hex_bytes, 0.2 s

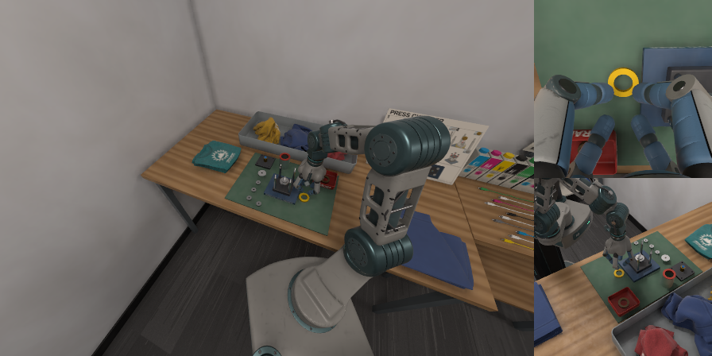R 180 635 485, 0 100 0, -37 0 93, 35, tips 0 -27 158, 28 0 157, 0 27 158, -27 0 158. Base. Camera 733, 0 76 65, 100 0 0

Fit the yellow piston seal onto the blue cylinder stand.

80B8048D7800800800C6D800800800800800800800800800800800800800800800
